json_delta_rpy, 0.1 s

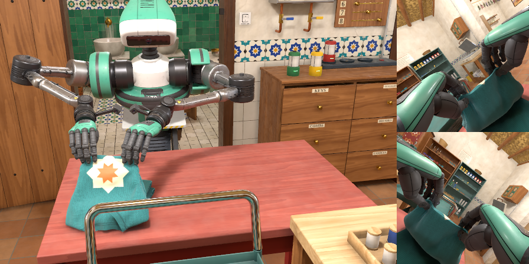R 653 -176 169, 57 10 -81, 81 4 58, 0, tips 16 46 121, 21 61 126, 4 61 126, -13 54 122, -27 56 109. L 676 -70 168, 47 -33 -82, -73 39 -57, 0, tips 18 -46 121, 22 -60 126, 4 -58 125, -12 -53 122, -28 -54 110. Base. Camera 1705 15 644, -93 10 -36, 12 99 -1

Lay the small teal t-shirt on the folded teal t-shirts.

{"right": {"position": {"x": -5.2, "y": 1.3, "z": -5.3}}, "left": {"position": {"x": -5.2, "y": 1.3, "z": -5.2}, "rotation": {"roll": 0.0, "pitch": -0.3, "yaw": -0.2}}}
